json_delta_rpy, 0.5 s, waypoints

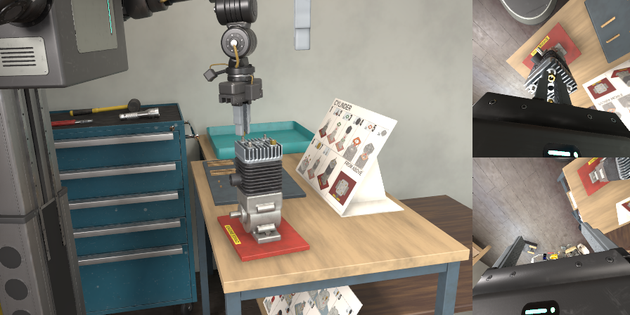R 585 -293 497, 0 0 -100, 0 100 0, 110. L 453 52 278, 0 0 -100, 55 83 0, 12. Base. Camera 567 -980 518, -12 95 -29, 99 12 -4

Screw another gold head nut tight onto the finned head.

{"left": {"position": {"x": 0.7, "y": 0.0, "z": -11.8}, "rotation": {"roll": 0.1, "pitch": 0.0, "yaw": -9.9}, "grip": 0.09}, "base": {"forward": 0.2, "left": 0.0, "turn_left": 0.0}}
